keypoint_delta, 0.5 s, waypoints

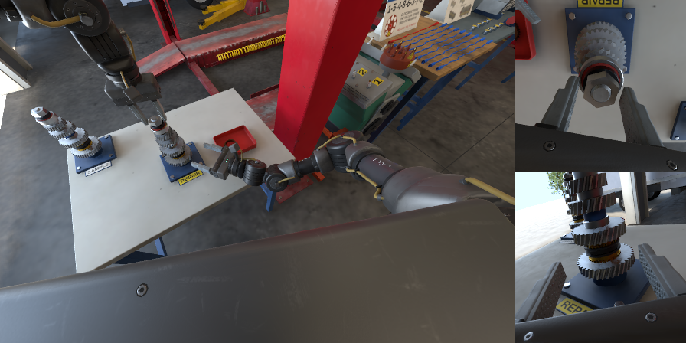R -204 511 366, -94 -2 34, 34 0 94, 79. L -316 373 406, 0 100 0, -95 0 -32, 44. Base. Camera 612, 0 86 50, 100 0 0

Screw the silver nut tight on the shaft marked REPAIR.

R500500500 L500500499542500515459500487 B500500500
